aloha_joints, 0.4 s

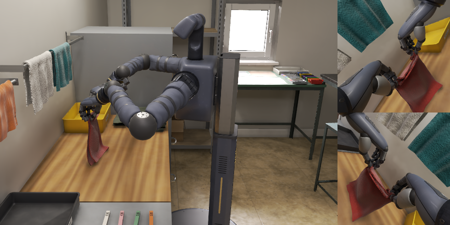R joints 91 17 -90 108 47 -59 62, 509 123 212, 19 18 -97, 72 65 26, 1, tips 12 42 123, 19 57 126, 4 59 126, -13 50 122, -28 51 109. L joints 46 78 -41 135 56 -58 42, 477 249 212, 24 -9 -97, -92 30 -26, 0, tips 16 -45 122, 20 -61 126, 4 -56 125, -13 -51 122, -27 -53 109. Torso joints 667. Base. Camera -168 1533 731, 21 -92 -33, -98 -22 1
[0.807, 1.356, -0.720, 2.359, 0.973, -1.016, 0.739, 0.00, 0.016, -0.045, 0.122, 0.020, -0.061, 0.126, 0.004, -0.056, 0.125, -0.013, -0.051, 0.122, -0.027, -0.053, 0.109, 1.587, 0.291, -1.568, 1.880, 0.821, -1.028, 1.079, 0.01, 0.012, 0.042, 0.123, 0.019, 0.057, 0.126, 0.004, 0.059, 0.126, -0.013, 0.050, 0.122, -0.028, 0.051, 0.109, 0.667, 0.000, 0.000, 0.000]

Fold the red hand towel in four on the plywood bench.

[0.749, 1.280, -0.763, 2.220, 0.874, -0.916, 0.680, 0.00, 0.018, -0.064, 0.112, 0.020, -0.043, 0.119, 0.004, -0.049, 0.122, -0.013, -0.051, 0.122, -0.027, -0.053, 0.109, 1.512, 0.257, -1.598, 1.728, 0.750, -0.913, 1.017, 0.00, 0.019, 0.065, 0.112, 0.020, 0.039, 0.119, 0.004, 0.049, 0.121, -0.013, 0.050, 0.122, -0.028, 0.051, 0.109, 0.667, 0.000, 0.000, 0.000]
